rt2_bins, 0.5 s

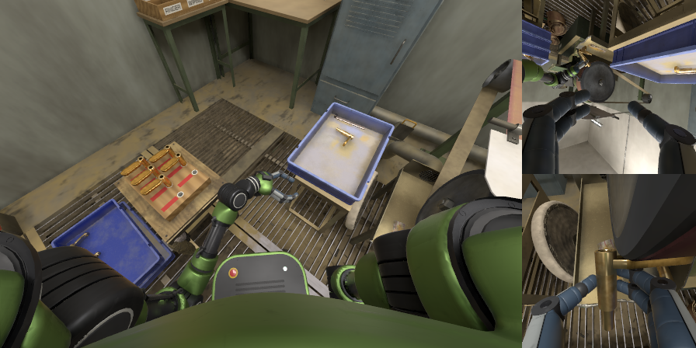R 198 -656 495, 49 -47 -74, -68 -73 2, 20, tips 0 -22 144, 12 16 146, -12 14 146. L 397 -145 693, -6 -94 -35, 100 -5 -3, 51, tips 0 35 145, 12 -34 146, -12 -33 147. Base. Head -4 58. Camera 100 -7 1284, 53 -4 -85, -7 -100 0

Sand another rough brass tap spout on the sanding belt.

0 128 128 128 128 128 128 245 128 128 128 128 128 128 128 128 128 128 128 128 128 128 128 151 128 128 128 128 128 128 128 128 128 128 128 128 128 128
